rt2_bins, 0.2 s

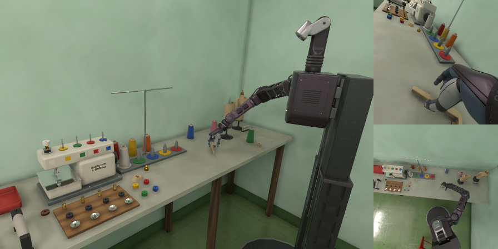R 504 -229 53, -9 24 -97, 93 37 1, 24, tips 13 14 105, 13 65 106, 5 37 62, -8 34 55, -18 33 50. Base. Camera 175 1135 625, 34 -89 -30, -93 -37 5

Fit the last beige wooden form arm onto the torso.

0 127 132 114 128 128 130 203 128 132 128 128 123 128 128 128 128 128 128 128 128 128 128 128 128 128
